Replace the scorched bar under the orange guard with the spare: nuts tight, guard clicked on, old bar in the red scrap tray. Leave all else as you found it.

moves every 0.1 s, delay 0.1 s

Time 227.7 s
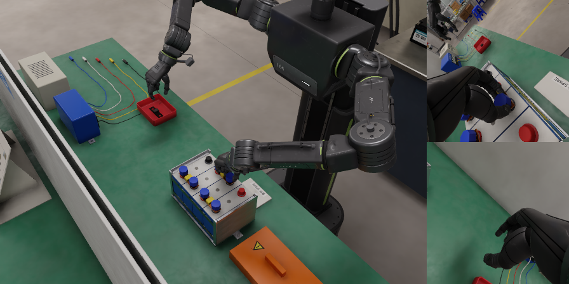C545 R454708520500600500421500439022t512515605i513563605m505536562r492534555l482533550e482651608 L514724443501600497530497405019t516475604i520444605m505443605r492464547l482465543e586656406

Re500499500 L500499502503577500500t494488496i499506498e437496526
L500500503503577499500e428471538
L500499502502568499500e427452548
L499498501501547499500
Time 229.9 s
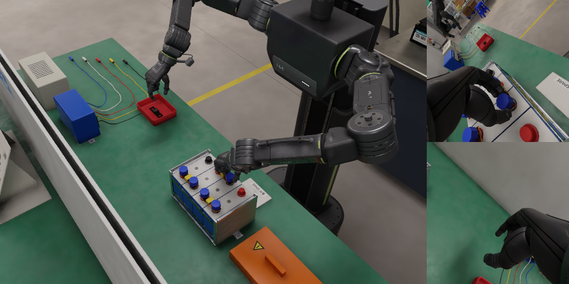C545 R455708520500600500421500439022t512515605i513563605m505536562r492534555l482533550e482650609 L514723443502600497568496427031t514482604i521439605m506438605r492465548l482466544e589641407

L502497502502465502500t499500500r500501506l500500502e487456517
L503498502502472501500t499500500l500499503e492474511
L503499503502474500500r500500503
L502499503502472500500r500500502e519532485
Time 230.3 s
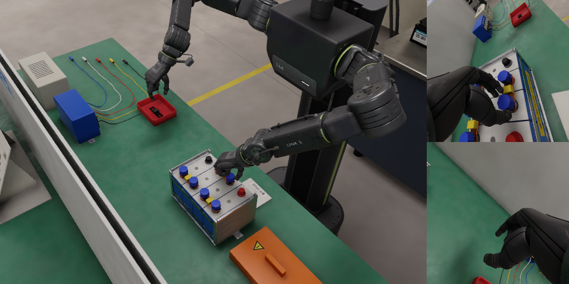C545 R454708520500600500421500439022t512515605i513563605m505536562r492534555l482533550e482650608 L514722443501600499591499459032t513483604i520438605m506438605r492466554l482467548e587631410

L501500501500459500500e525558479
L500499497499443501500
L499497495499430502500l501501501
L498496496498424503500e468526504
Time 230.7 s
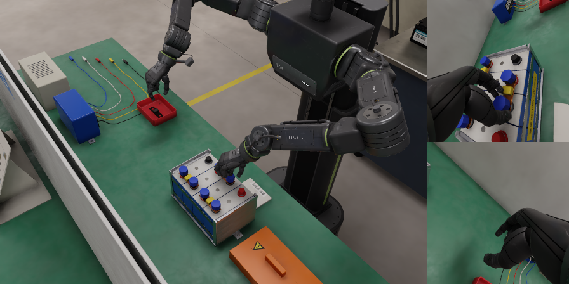C545 R455708519500600500421500439022t512515605i513563605m505536562r492534555l482533550e482651609 L515723444504600500600496502032t513483604i520438605m506438605r492466555l482466549e592647405

L498496499499423503500e446502516
L499498501499423502500e428475531
L500498501498423501500e420453547
L501498500497423500500e421444560
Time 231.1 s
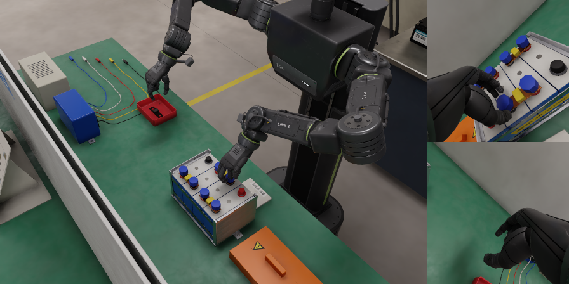C545 R454708520500600500421500439022t512515605i513563605m505536562r492534555l482533550e482650608 L514722444501600503566497575032t513483604i520438605m506438605r492466555l482467550e574644412

L501498499497423500500e431450565
L502499498497423499500e443465562
L502500498497422499500e454479555
L501502499498426500500e464490546
